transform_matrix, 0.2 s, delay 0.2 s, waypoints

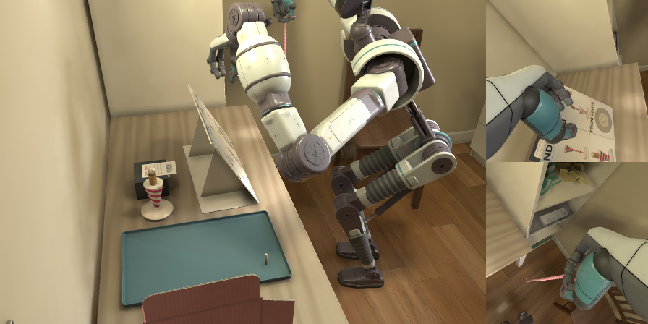R 436 -190 1176, -24 19 -95, 62 -73 -30, 0, tips 24 47 134, 28 66 136, 9 55 81. L 627 248 1135, 0 0 -100, -77 64 0, 37, tips 21 -30 153, 34 -87 155, 9 -86 155. Base. Camera 432 1648 1759, 8 -82 -57, -100 -10 0
right matrix: 0.748 0.620 -0.236 0.436 0.661 -0.726 0.187 -0.190 -0.055 -0.296 -0.954 1.176; gripper: 0.000; thumb: 0.024 0.047 0.134; index: 0.028 0.066 0.136; middle: 0.009 0.055 0.081
left matrix: -0.636 -0.772 -0.003 0.627 -0.772 0.636 -0.002 0.248 0.003 0.001 -1.000 1.135; gripper: 0.037; thumb: 0.021 -0.030 0.153; index: 0.034 -0.087 0.155; middle: 0.009 -0.086 0.155
base: 0.000 0.000 0.000

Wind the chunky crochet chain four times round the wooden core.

right matrix: 0.748 0.620 -0.236 0.435 0.661 -0.726 0.187 -0.190 -0.055 -0.296 -0.954 1.176; thumb: 0.025 0.052 0.132; index: 0.029 0.061 0.134; middle: 0.009 0.054 0.082
left matrix: -0.642 -0.766 0.000 0.627 -0.766 0.642 -0.006 0.248 0.005 -0.004 -1.000 1.135; index: 0.034 -0.087 0.154
base: -0.001 0.003 0.005
